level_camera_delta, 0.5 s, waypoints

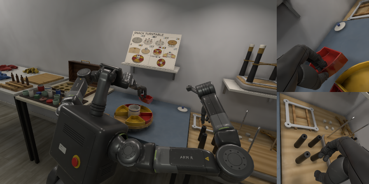R 400 402 670, 0 100 0, 86 0 51, 29, tips 15 24 124, 24 69 125, 6 69 125, -10 41 66, -21 40 59. L 69 450 1017, 17 98 13, -77 22 -60, 0, tips 15 -40 123, 23 -53 125, 6 -54 124, -10 -43 55, -22 -42 51. Base. Camera 594, 3 37 93, 100 -8 0

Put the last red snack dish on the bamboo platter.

R500500500t500499500i500500500m500500500r500500500l500500500 L500500500500500500501t506462477i495523487m498522486r500501500l500500500 B485425672
